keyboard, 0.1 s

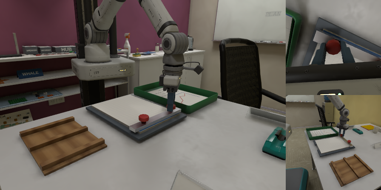R 107 260 641, 0 100 0, -28 0 -96, 32. Base. Camera 318, 0 32 95, 100 -1 0

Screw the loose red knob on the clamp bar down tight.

> s1 e6 x10
